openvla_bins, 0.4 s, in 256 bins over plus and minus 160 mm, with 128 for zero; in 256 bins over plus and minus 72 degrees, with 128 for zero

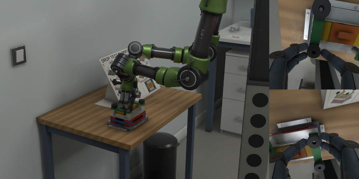R -34 35 2090, 3 93 37, 61 -31 73, 27, tips 0 -23 144, 12 21 146, -12 20 146. L -28 84 1955, -1 95 30, 48 -26 84, 27, tips 0 23 145, 12 -20 146, -12 -22 147. Base. Camera 848, 0 -94 -34

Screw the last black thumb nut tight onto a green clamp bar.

129 128 127 127 61 104 50 128 130 129 128 125 128 128 125 128 127 128 128 128 51 100 49 128 125 129 128 130 129 128 132 128 128 128 128
